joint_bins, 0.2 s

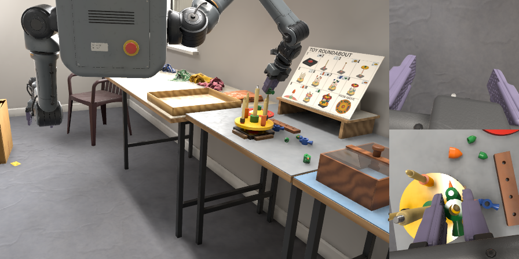R joints 141 34 105 111 64 17 -75, 276 -601 999, 46 20 -87, 41 -91 0, 23. L joints 7 4 23 93 4 -87 -28, 479 454 754, 21 11 -97, 1 -99 -11, 94. Torso joints 408. Base. Camera -1173 -177 1300, 94 -7 -32, -6 -100 4

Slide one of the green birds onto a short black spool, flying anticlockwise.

125 136 136 126 120 123 123 0 128 128 128 127 128 129 128 255 129 128 128 128
